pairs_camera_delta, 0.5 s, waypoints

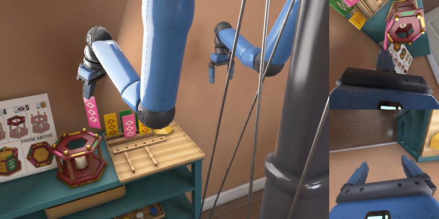R 269 -148 1242, 5 90 44, -91 23 -36, 94. L -278 -55 944, -33 75 58, -43 43 -80, 2. Base. Camera 1450, -5 -89 -44

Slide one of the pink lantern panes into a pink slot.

R: position x=+0 y=+0 z=+0 | L: position x=-14 y=+7 z=-13 rotation rx=+0.0 ry=+10.2 rz=+5.6 grip=-2 | base forward=+0 left=+0 turn_left=+0.0
